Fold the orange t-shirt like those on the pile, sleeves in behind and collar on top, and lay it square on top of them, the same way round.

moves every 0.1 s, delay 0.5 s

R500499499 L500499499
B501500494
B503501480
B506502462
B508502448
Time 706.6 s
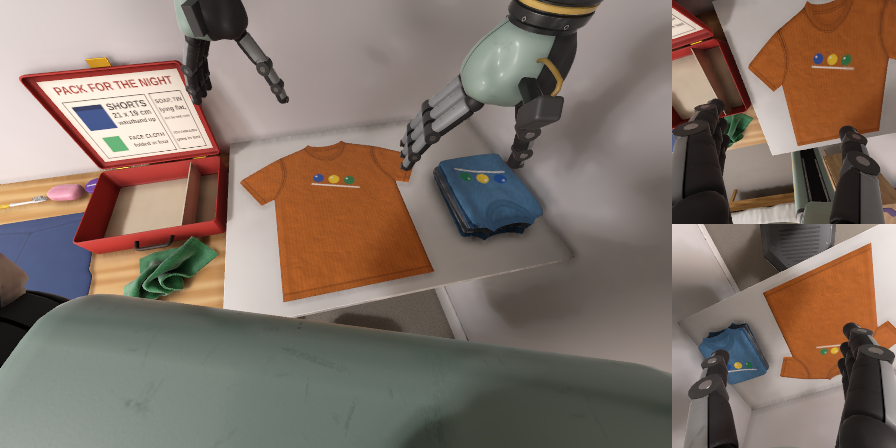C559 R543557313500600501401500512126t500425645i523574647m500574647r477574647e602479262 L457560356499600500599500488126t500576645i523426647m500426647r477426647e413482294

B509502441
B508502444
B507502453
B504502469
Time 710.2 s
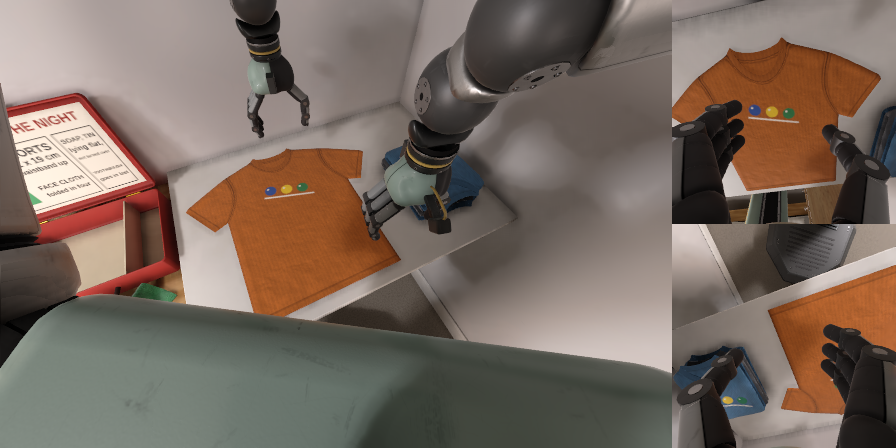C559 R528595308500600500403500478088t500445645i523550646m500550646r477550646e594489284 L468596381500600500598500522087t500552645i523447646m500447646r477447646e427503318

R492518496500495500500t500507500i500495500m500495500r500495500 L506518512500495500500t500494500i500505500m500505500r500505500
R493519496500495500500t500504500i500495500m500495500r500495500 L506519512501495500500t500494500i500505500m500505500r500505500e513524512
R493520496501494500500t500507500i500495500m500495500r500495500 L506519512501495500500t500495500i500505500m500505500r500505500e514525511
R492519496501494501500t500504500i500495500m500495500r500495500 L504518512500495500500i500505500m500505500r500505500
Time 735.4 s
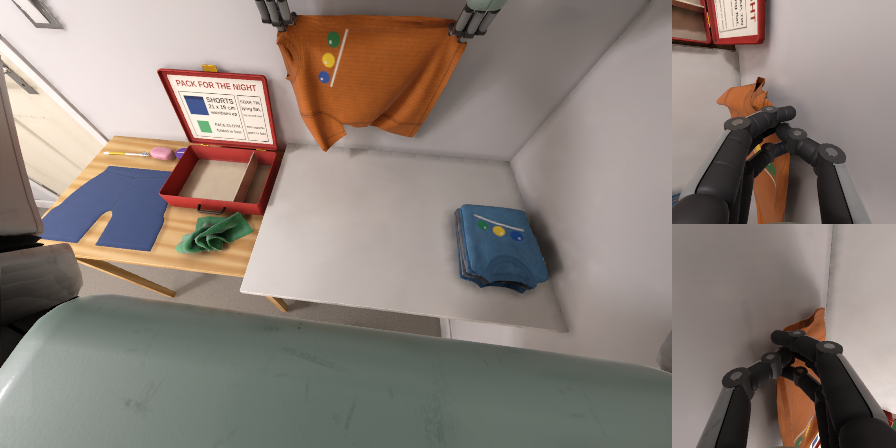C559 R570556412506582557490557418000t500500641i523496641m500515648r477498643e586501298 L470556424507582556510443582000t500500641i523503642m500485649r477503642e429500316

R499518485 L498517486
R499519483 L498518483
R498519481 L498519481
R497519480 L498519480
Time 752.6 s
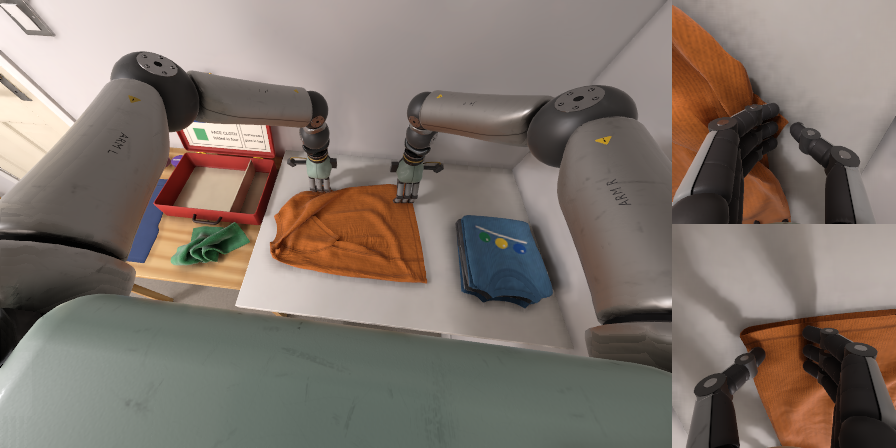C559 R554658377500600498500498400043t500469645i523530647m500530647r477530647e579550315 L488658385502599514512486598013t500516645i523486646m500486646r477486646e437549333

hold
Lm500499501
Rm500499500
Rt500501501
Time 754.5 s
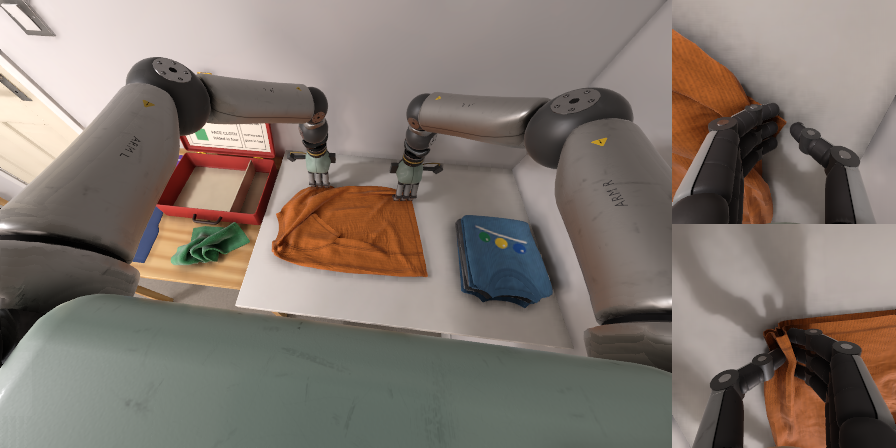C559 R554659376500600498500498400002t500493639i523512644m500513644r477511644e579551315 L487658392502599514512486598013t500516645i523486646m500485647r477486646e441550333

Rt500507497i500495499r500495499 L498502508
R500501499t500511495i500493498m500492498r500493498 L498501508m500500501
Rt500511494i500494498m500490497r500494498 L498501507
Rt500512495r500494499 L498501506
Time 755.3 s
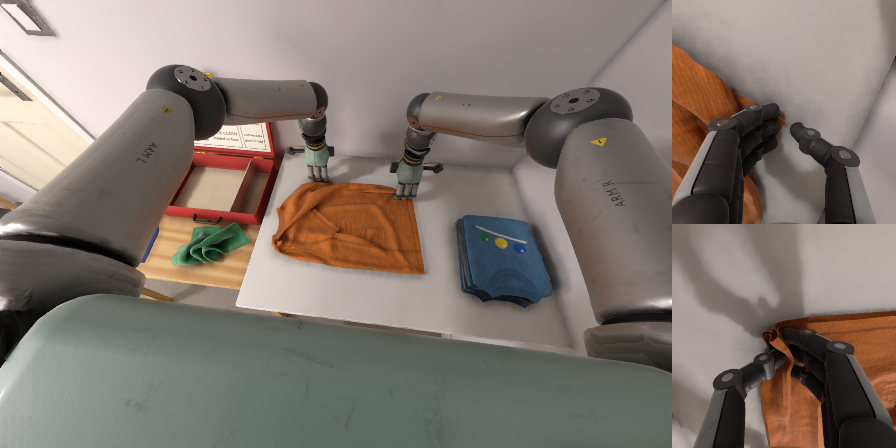C559 R555658377500600498500498400000t500494640i523505643m500511645r477505643e578551315 L486658399502599514512486598013t500516645i523486646m500485647r477486646e447553333

L497501507
R500502498r500497499 L497501506m500499500
Rt500513493i500498500m500486496r500497499 L498502505
Ri500497500 L498501504m500500499
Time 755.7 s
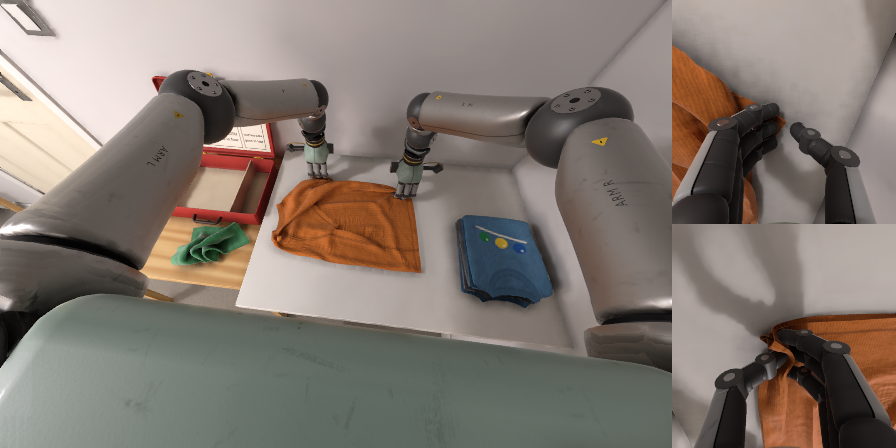C559 R555658377500600498500498400000t500495641i523502643m500512646r477502643e579551315 L486658403502599514512486598013t500516645i523486646m500485647r477486646e450554332

Ri500497499m500485495 L498501503
Rt500514493r500497499
Lm500500501
hold
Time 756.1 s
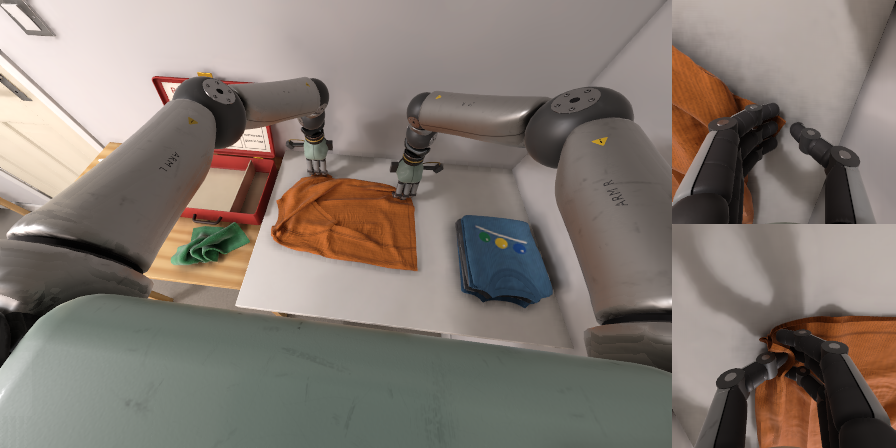C559 R555658377500600498500498400000t500495641i523501642m500512646r477501643e578551315 L485658406503599514512486598013t500516645i523486646m500485647r477486646e454556332

Rm500484495r500497499
Rt500514492 Lm500499501
Ri500498500
hold
R500500498r500497499
R501500497501501500500t500515492i500498499
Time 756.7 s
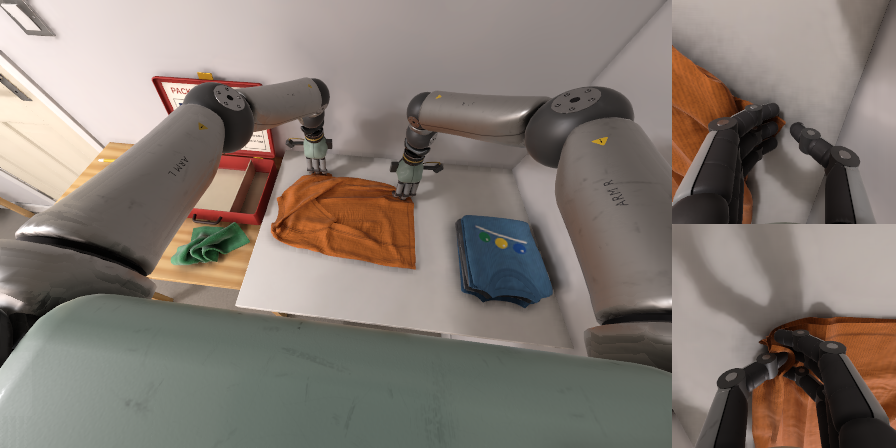C559 R555658377500600498500498400000t500496642i523499643m500512647r477499643e578551315 L485658407502599514512486598013t500516645i523486646m500486646r477486646e455558331

R502500496i500498499m500483494
R503497495501502501500
R504496494501502501500i500498499r500497499
R506496493501503500500t500514492m500482493
R507497494501503500500i500498499m500481493
R507498494501503500500
R507499493500503500500
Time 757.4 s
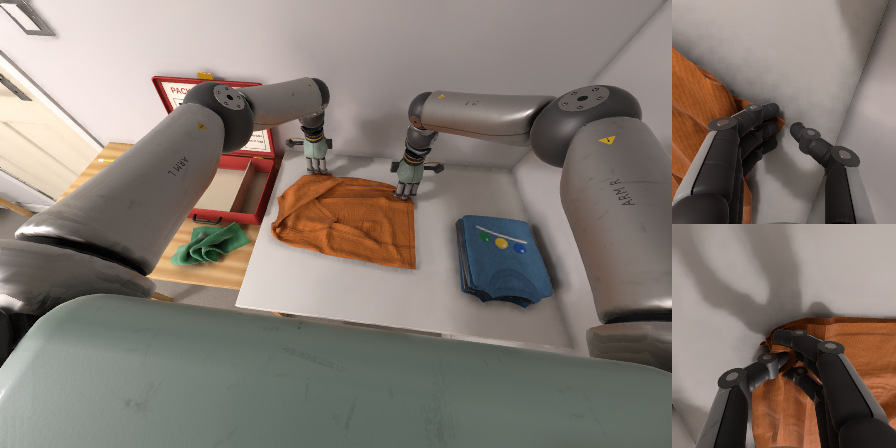C559 R555658376500600499499499400000t500497641i523498642m500513648r477498643e581550314 L485658407502599514512486598013t500516645i523486646m500486646r477486646e455557331

R508499493500503500500t500514492r500497499
R508499493500503500500
R509499492500503500500 Lm500498501
R509499492500503500500
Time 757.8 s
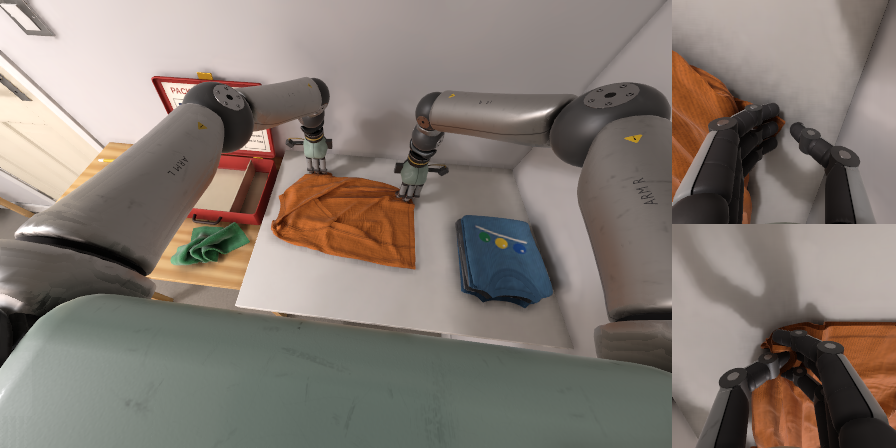C559 R558656373499600501494501400000t500498641i523497642m500513648r477498643e587548313 L485658407502599514512486598013t500516645i523486646m500486646r477486646e455557331

R510499492
R510499493500502500500
R508499494500503500500t500514492i500498500m500480492
R506499495
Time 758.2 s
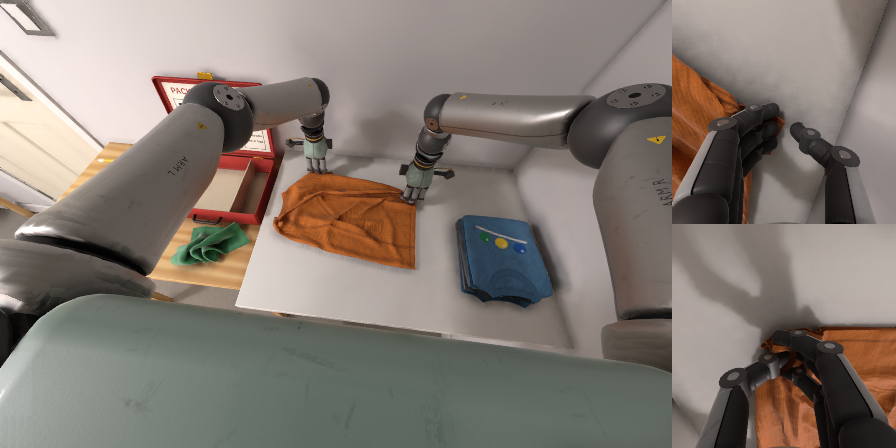C559 R561656371499600500490500401000t500498642i523497642m500513648r477497643e592548311 L485658407502599514512486598013t500516645i523486646m500486646r477486646e455557331

R504500496
R503500497i500498499r500498499
Rt500515492
R500499499500501499500
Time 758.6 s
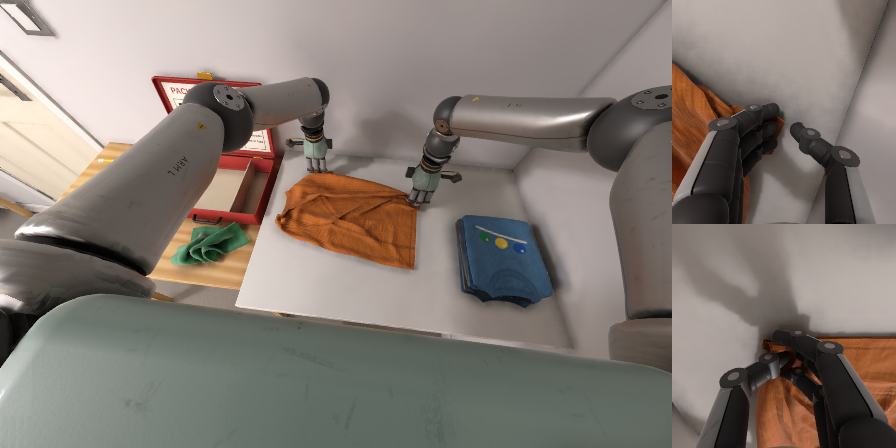C559 R565656368499600501486500401000t500498641i523497642m500513649r477496643e596547309 L485658407502599514512486598013t500516645i523486646m500486646r477486646e455557331

hold
R499499499500500500500t500515491m500479492r500497499
hold
R500498498
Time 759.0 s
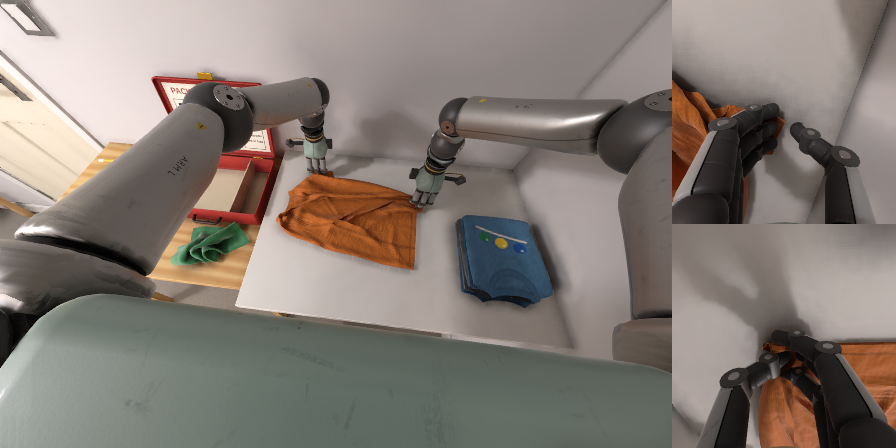C559 R567656367499600500485500401000t500498642i523495642m500513649r477496643e598547308 L485658407502599514512486598013t500516645i523486646m500486646r477486646e455557331

R500496498
R499493498i500498500
R498491497501500500500
R498489496502499500500m500478491
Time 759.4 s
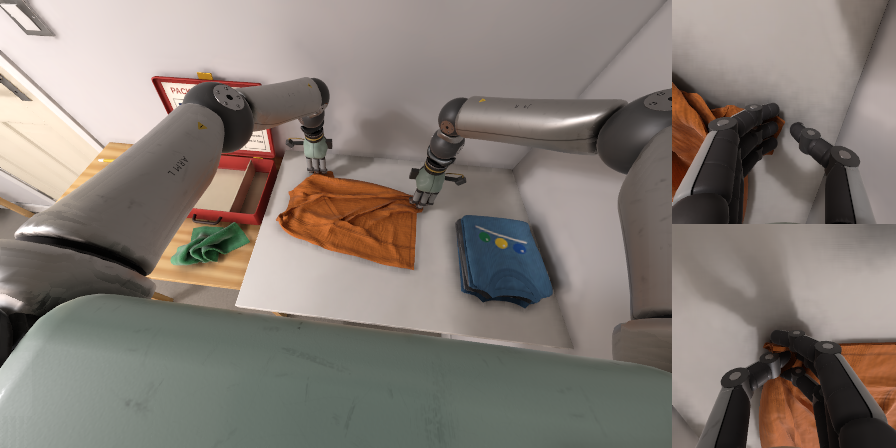C559 R567656367500600500484500401000t500499642i523495642m500514649r477496643e598547308 L485658407502599514512486598013t500516645i523486646m500486646r477486646e455557331

R499487495502499499500t500515491i500498499
R498486493502499499500
R496486492502499500500
R496488492502500500500
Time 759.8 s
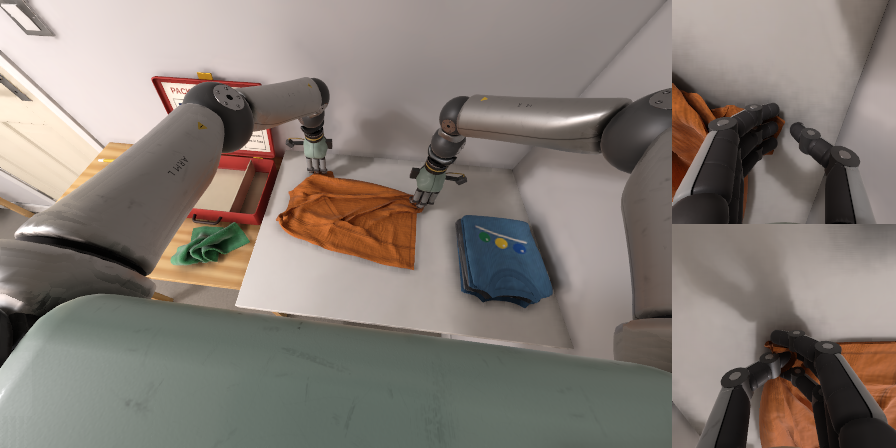C559 R567654367499600501485501401000t500499642i523495642m500514649r477496643e599546307 L485658407502599514512486598013t500516645i523486646m500486646r477486646e455557331

R497490491503500499500
R497490490503499499500
R496491488502499500500 Lm500497501
R497491487502500500500
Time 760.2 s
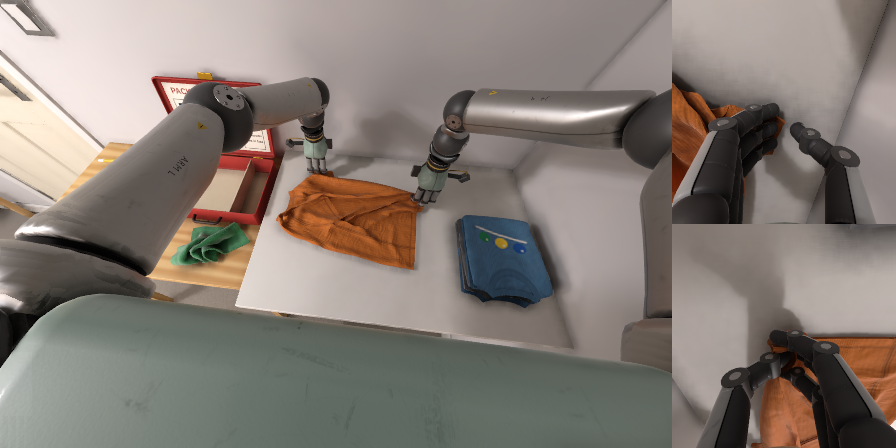C559 R566648364500600504486504401000t500499642i523494642m500514649r477495643e603542305 L485658407502599514512486598013t500516645i523486646m500486646r477486646e455557331

R497492486503499500500 Lm500497502
R497493486503499500500
R497495487502500499500
R498496489501500499500
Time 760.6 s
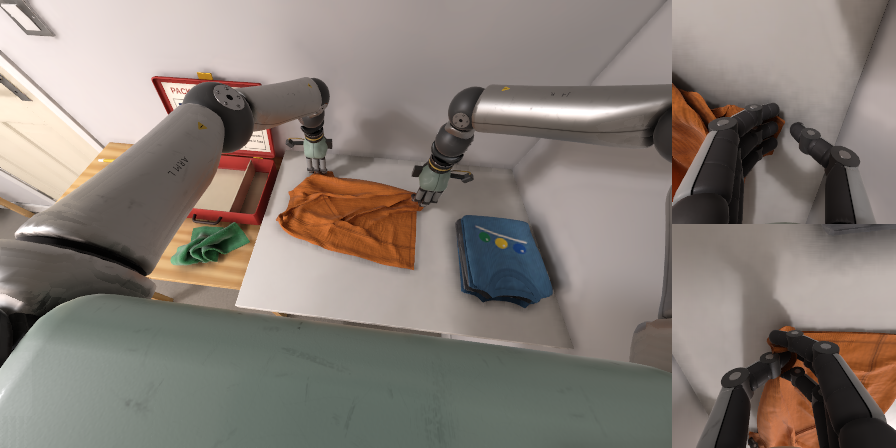C559 R565645361501600508487508401000t500499642i523494642m500514649r477495643e607539302 L485658407502599514512486598013t500516645i523486646m500486646r477486646e455557331

R498498492501500500500
R499498495501500500500
hold
R500499499 Lm500497501
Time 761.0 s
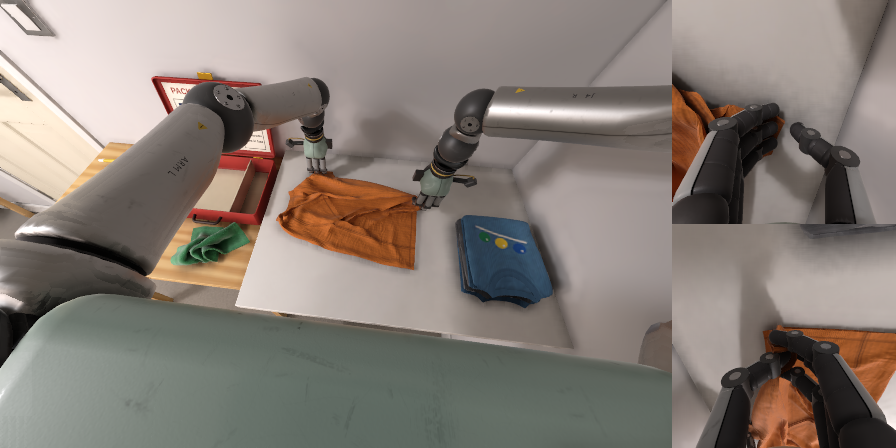C559 R564642355501599512488512402000t500499642i523494642m500514649r477495643e611537299 L485657407502599514512486598013t500516645i523486646m500485647r477486646e455557331

hold
hold
hold
hold
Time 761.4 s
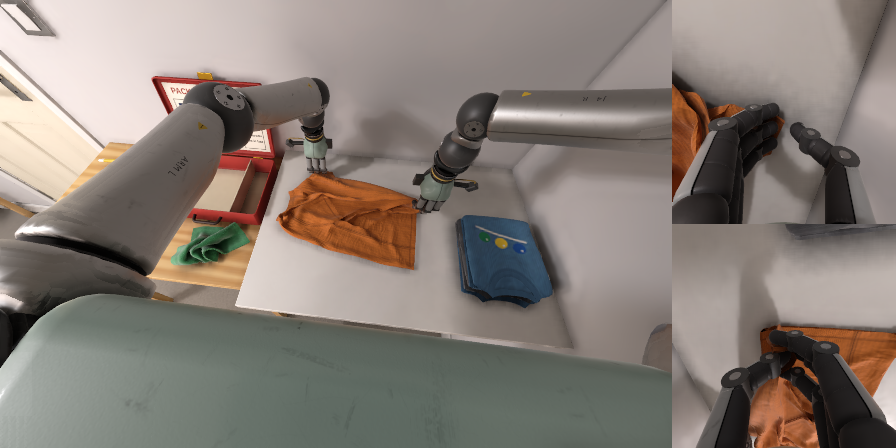C559 R563641353501599514488514402000t500499642i523494642m500514649r477496643e612537298 L485657407502599514512486598013t500516645i523486646m500485647r477486646e455557331

hold
hold
R497502502e493499505 L498497498m500497500
R494506505499500500500t500510494i500503501m500481493r500501500 L499492497500499501500
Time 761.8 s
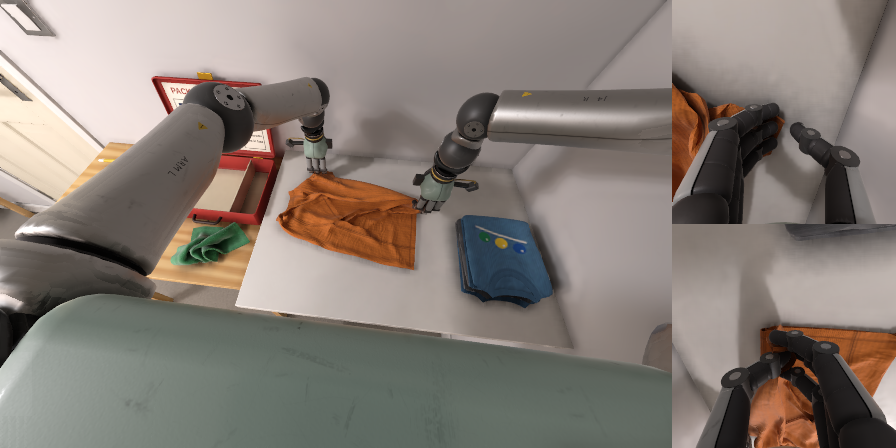C559 R563641353502599513488514402000t500499642i523494642m500514649r477496643e612537298 L485657407502599514512486598013t500516645i523486646m500485647r477486646e455557331

R491510508t500498500i500511504m500490496r500509503 L499486497m500499500
R490511509498500500500t500493503i500512505m500492497r500511504 L499481496t500501500i500499500m500501500r500498500
R492507508497500500500t500489503i500514503m500496497r500513503 L496477493499497500500
R494502506498500501500t500491503i500507502m500494497r500507502 L494475490498495500500t500502500i500498500m500500499r500498500
R497499505498500501500t500490502i500507501m500498498r500507501 L491474485498493500500i500498500
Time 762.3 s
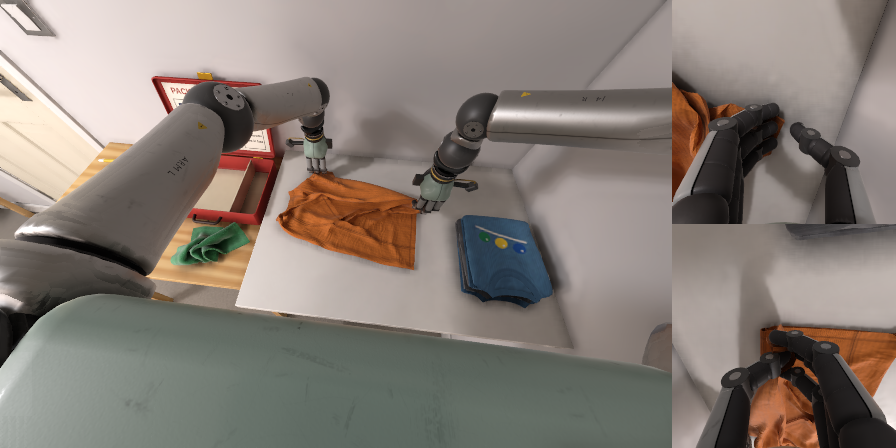C559 R563642354502599513488513402000t500499642i523494642m500514649r477495642e610537300 L484657407502599514512486598015t500516645i523486646m500484647r477486646e455556331

R499499504498500500500t500495501i500502501r500503501 L488475480498492500500t500502500i500498500m500499500r500498500
R498499503498500500500t500496500i500505500m500505500r500505500 L486478478498491500500t500502500i500498500m500498500r500498500
R498499503498499500500t500500499i500502500m500503501r500502500 L486481477498491500500t500502500i500498500r500498500
R498497502498498500500t500497500i500505500m500506501r500505500 L486484476498490500500t500502500i500498500m500498500r500498500
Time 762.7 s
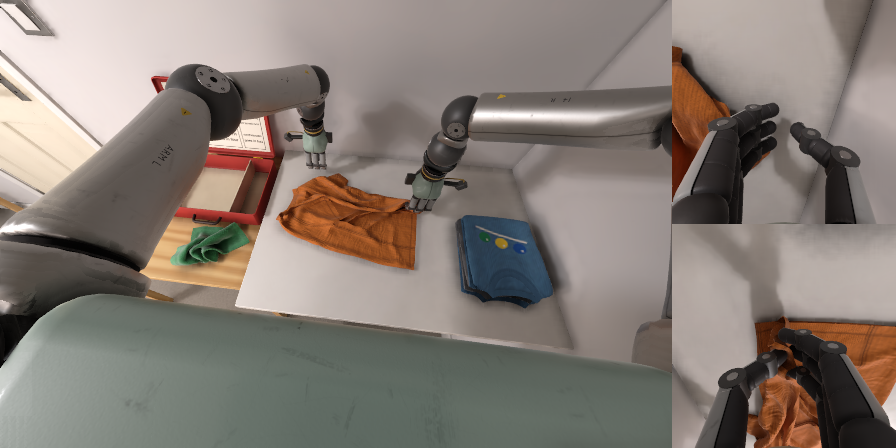C559 R559646357501600509488509401001t500492644i523507646m500511647r477506646e605539303 L484649405501599513509487599015t500517645i523485646m500484647r477485646e450549332

R499494502499498500500t500499500i500502500m500502500r500502500 L486486475498489500500t500502500i500498500m500498500r500498500
R499490502500497500500t500496500i500505500m500505500r500505500 L486487474498488500500t500503500i500498500m500498500r500498500
R499488502500497500500t500499500i500501500m500501500r500501500 L486487473498488500500t500502500
R499486502500497500500t500496500i500504500m500504500r500504500 L486489472498488500500t500503500i500497500m500497500r500497500
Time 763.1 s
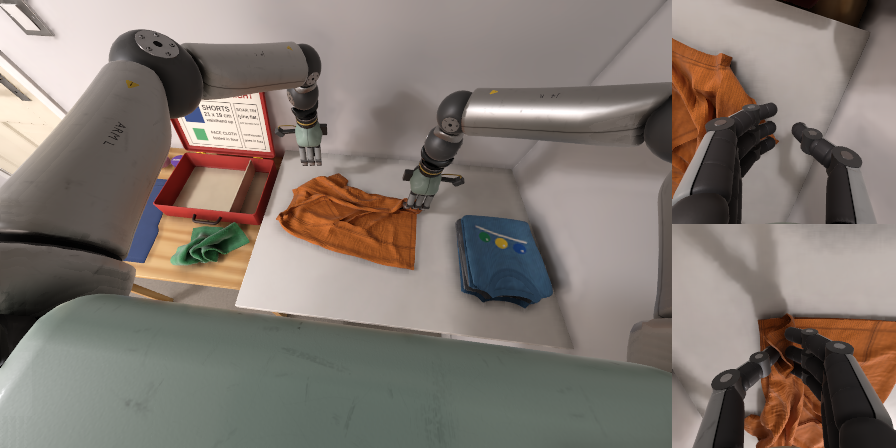C559 R559646359501600506488506401008t500485645i523511647m500511646r477511647e602540305 L479639397499599511496489599018t500519645i523483647m500483646r477483646e436540332

R498486502499497500500t500493500i500506500m500506500r500506500 L486492472498488499500t500502500i500498500m500498500r500498500e480493494
R498487502499497500500t500490500i500510500m500510500r500510500 L487494474498488499500t500502500i500497500m500497500r500497500e482490493
R498488503500498500500t500499500i500501500m500501500r500501500 L488496475498488500500e486492494
R497489503500498500500t500499500i500501500m500501500r500501500 L489498476498488500500t500502500i500498500m500498500r500498500e486499495
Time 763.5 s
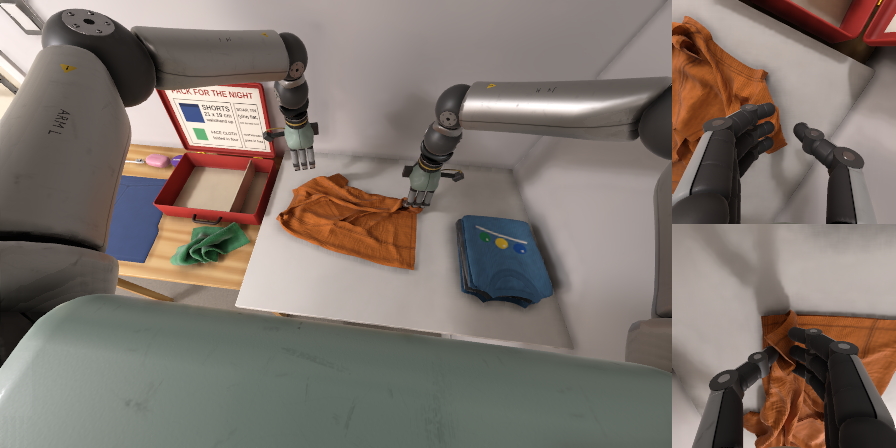C559 R558643361500600504493505400015t500483645i523516647m500516647r477516647e601538306 L472632385498600508477492597023t500522645i523480647m500480646r477480647e424536330

R495490504500498500500t500499500i500501500m500501500r500501500 L490499477498488499500e484500494
R494491504500498500500t500494500i500506500m500506500r500506500 L490500477498487499500t500502500i500499500m500499500r500499500e487497494
R493490505500498500500t500499500i500501500m500501500r500501500 L491499477499487499500t500502500i500499500m500499500r500499500e488493493
R492490505500497500500t500497500i500503500m500503500r500503500 L492498478499487499500i500498500m500498500r500498500e489496494
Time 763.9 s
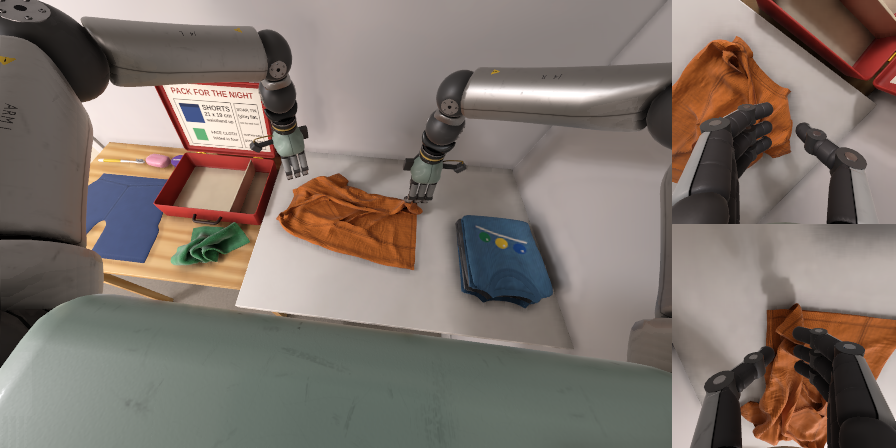C559 R558638362500600504496504400028t500477645i523522647m500522647r477522647e600535306 L467630375498600506461494592027t500523645i523478647m500478646r477478647e414532326

R492490505i500501500m500501500r500501500 L492499478498487499500
R491491506500498500500 L493499479498487499500t500502500
R490492506500498500500t500500499 L493500480499488500500i500499500m500499500r500499500
R490493506500498500500 L495499483499489500500i500499500m500499500r500499500
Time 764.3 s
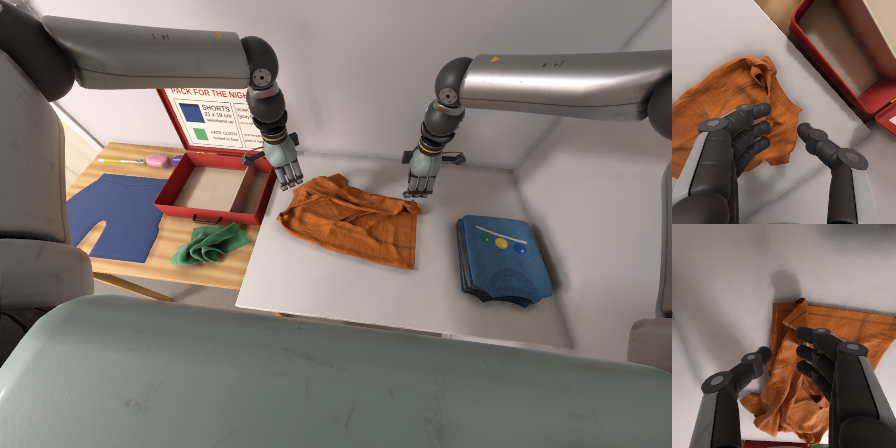C559 R555634364500600503499503400032t500475645i523524647m500524647r477524647e597533307 L462630365498600503444496583031t500525645i523476647m500476647r477476647e407530323

R492494504i500499500m500499500r500499500 L497499486499491499500
R495495503501499500500 L498499489499494499500
R497496502 L498499492500496500500
Rt500500501 L499499496500498500500
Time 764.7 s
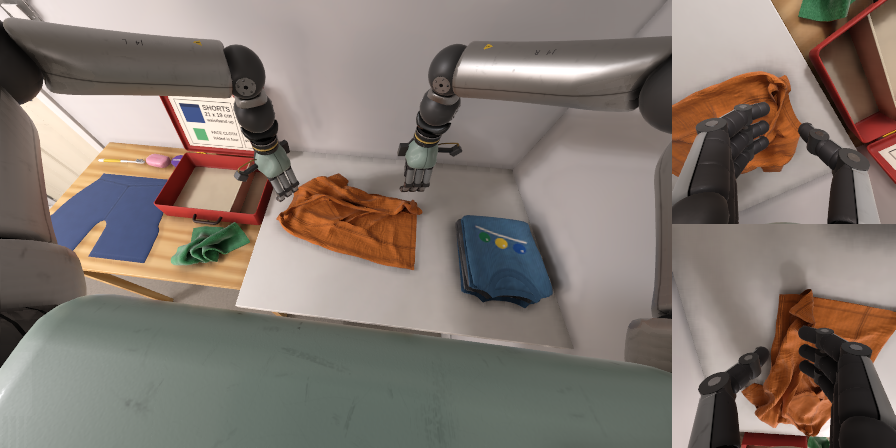C559 R551630367500600503503503400034t500473645i523525647m500525647r477525647e592531309 L459630356499600501429499570034t500527645i523475647m500475647r477475647e400531320

hold
hold
hold
hold
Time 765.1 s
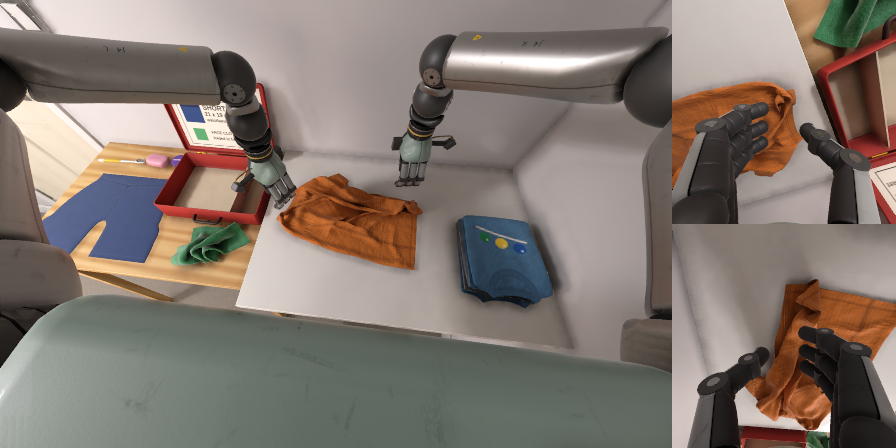C559 R548628370500600504505504400033t500474644i523525647m500525647r477525647e590530310 L458630351500600500421500561036t500528645i523474647m500474647r477474647e397532318

hold
hold
R501499498
hold
